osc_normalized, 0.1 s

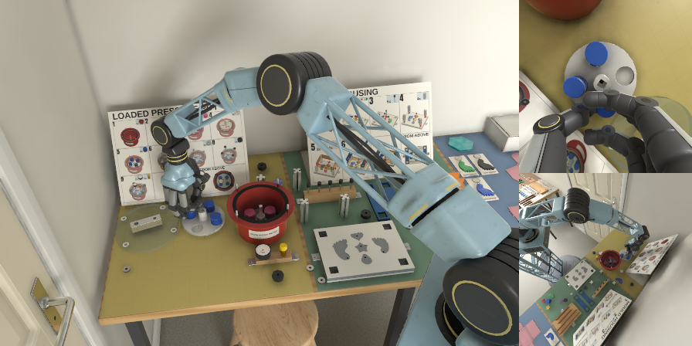R 876 -157 36, -10 6 -99, 1 100 6, 29, tips 0 -26 175, 30 -20 143, 0 26 178, -30 -20 143. Camera 137 536 974, 43 -64 -64, -85 -53 -4

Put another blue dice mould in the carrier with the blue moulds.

[0.000, 0.000, 0.000, 0.000, 0.000, 0.000, 0.42, 0.000, -0.065, 0.007, 0.000, 0.000, 0.000, 0.000, 0.058, 0.011, 0.000, 0.000, 0.000]
